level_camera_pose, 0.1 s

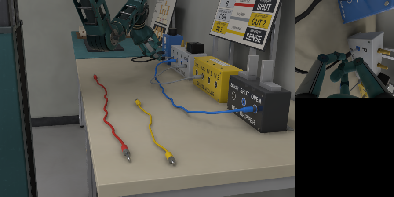R 47 266 1489, 59 79 15, 71 -43 -56, 12, tips 0 -6 147, -19 -11 99, -14 8 152. Base. Camera 1145, 0 29 96, 100 -1 0
R512567622559579515571457444012t500500500i500500500m500500500 B500500500

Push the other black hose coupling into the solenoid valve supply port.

R513566623559579515571457444000t500508495m509497496
